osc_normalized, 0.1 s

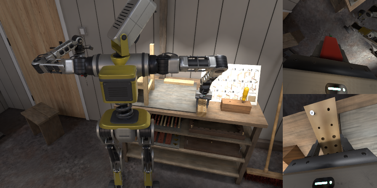R 271 -527 792, -1 0 -100, 21 98 0, 60. L 356 339 1076, 0 0 -100, -87 -50 0, 42. Base. Camera -872 -172 1620, 84 7 -53, 5 -100 -4

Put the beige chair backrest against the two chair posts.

[0.000, 0.000, 0.000, 0.000, 0.000, 0.000, 0.10, 0.000, 0.000, 0.000, 0.000, 0.000, 0.000, 0.42, 0.000, 0.000, 0.000]
